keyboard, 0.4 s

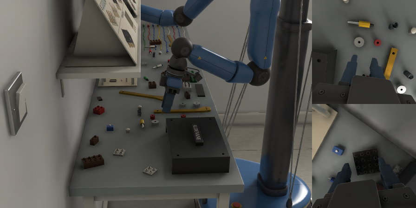R -202 682 2110, -18 96 -21, -72 1 69, 63. L 34 665 1403, -24 97 -7, -5 6 100, 31. Base. Camera 1505, 0 42 91, 100 1 0

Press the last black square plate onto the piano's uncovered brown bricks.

R> a5 f3 s1 i10 q1 l8
